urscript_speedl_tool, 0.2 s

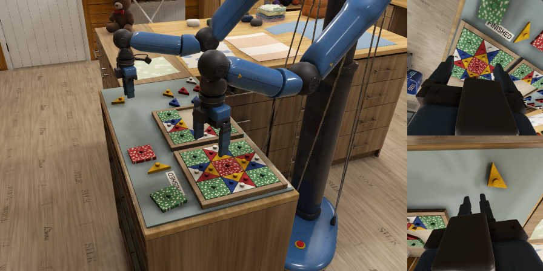R -291 663 1350, 1 100 0, -51 1 86, 23. L 29 558 842, 0 100 0, -63 0 78, 94. Base. Camera 1610, 1 54 84, 100 -2 0

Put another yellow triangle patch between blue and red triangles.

speedl(in_tool([0.075, 0.181, 0.001, -0.02, -0.02, 0.24]), a=5) # right
rq_move(191) # right
speedl(in_tool([0.000, 0.000, 0.000, 0.00, 0.00, 0.00]), a=5) # left
rq_move(0) # left
set_base([0.000, 0.000, 0.00])
